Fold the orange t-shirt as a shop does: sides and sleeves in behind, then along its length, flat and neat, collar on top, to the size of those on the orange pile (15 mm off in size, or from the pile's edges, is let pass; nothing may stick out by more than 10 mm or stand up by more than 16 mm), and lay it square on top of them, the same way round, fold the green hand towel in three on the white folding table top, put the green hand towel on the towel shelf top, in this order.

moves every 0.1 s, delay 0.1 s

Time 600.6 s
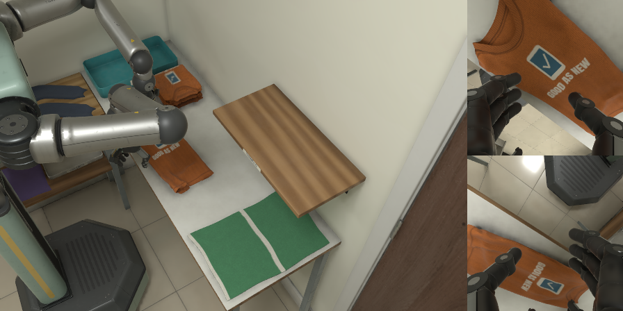C552 R417822491502600503407500536064t500459645i523540647m500540647r477540647e462719440 L430822527498600496594500465063t500541645i523460647m500460647r477460646e391712579

R492502509501514500500 L502502490499514500500
R493503509501514499500 L501503491499514500500
R493503509501514499500e495499515 L500502491500513500500
R493502508501513500500e494492517 L498502491500513500500
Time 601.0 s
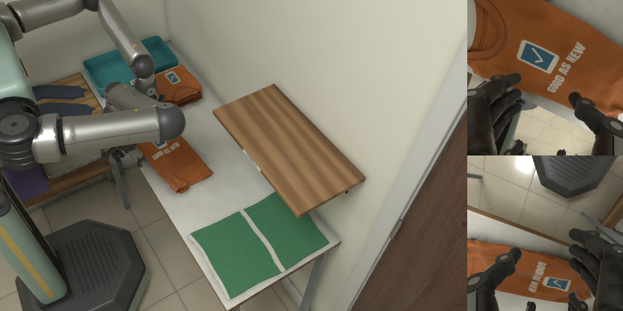C552 R414824495503600504417500555064t500459645i523540647m500540647r477540647e460722446 L431823523497600496584500445063t500541645i523460647m500460647r477460646e394712575

R494502507501512500500e495495513 L498502492500513500500
R494502507500512500500 L498502492500512500500
R495502506500511500500 L498502492499510500500
R495502505501509500500 L498502493499509500500
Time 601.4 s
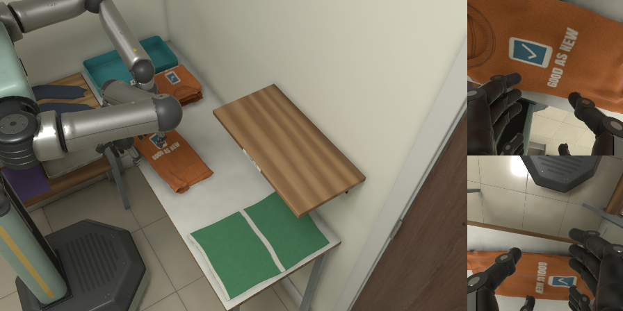C552 R412825499504600504427500568064t500459645i523540647m500540647r477540647e458720452 L431824520496600496573500432063t500541645i523460647m500460647r477460646e396711571

R496502504501508499500 L498502494500509500500
R497501503500507499500 L498501494500507500500
R498500502500504500500 L498500496500504500500
hold
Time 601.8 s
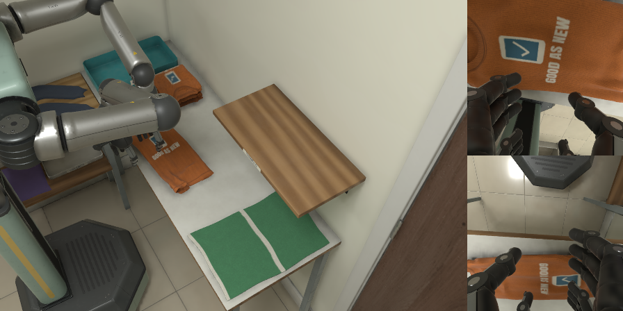C552 R411826501505600503437500578064t500459645i523540647m500540647r477540647e457722455 L430826517495600496564500423063t500541645i523460647m500460647r477460646e397712569

hold
hold
B503500499
B512501497
R500500500 B525502495
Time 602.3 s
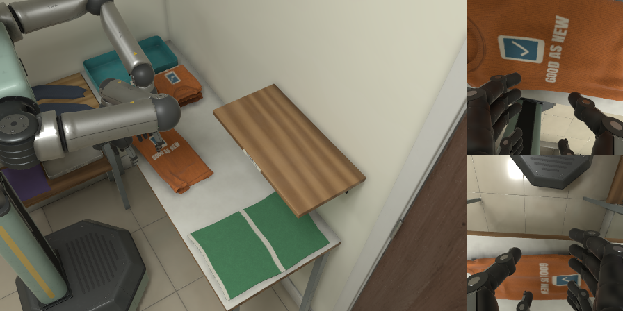C552 R411826501505600504437500578064t500459645i523540647m500540647r477540647e457723455 L430825517495600496563500422063t500541645i523460647m500460647r477460646e398712569

B535502493
B541503492
B541503492
B534502494
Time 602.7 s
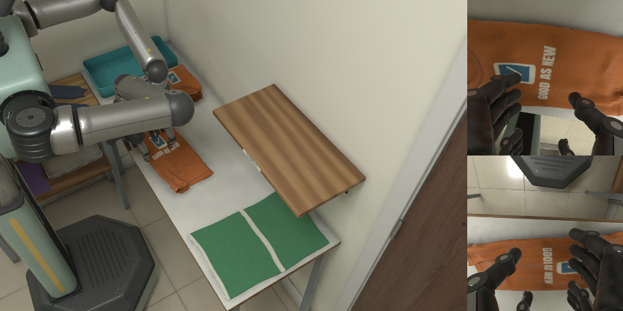C552 R424826507505600503439500579064t500459645i523540647m500540647r477540647e469723459 L444826522495600496562500421063t500541645i523460647m500460647r477460646e412712575

L495497498 B524501495
B512501497
hold
hold
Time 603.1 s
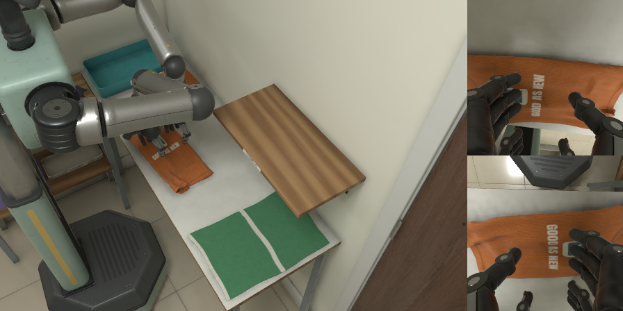C552 R434826512505600503440500580064t500459645i523540647m500540647r477540647e478723464 L454826527495600496560500420063t500541645i523460647m500460647r477460646e423711580

hold
hold
hold
hold
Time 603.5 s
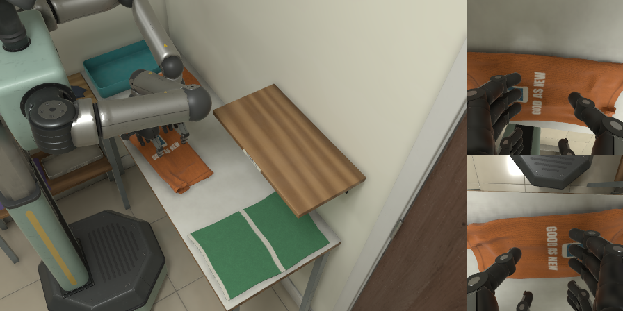C552 R433826511505600503440500580064t500459645i523540647m500540647r477540647e478723463 L453825526495600496560500420063t500541645i523460647m500460647r477460646e423712580

hold
hold
B497499501
B488497505
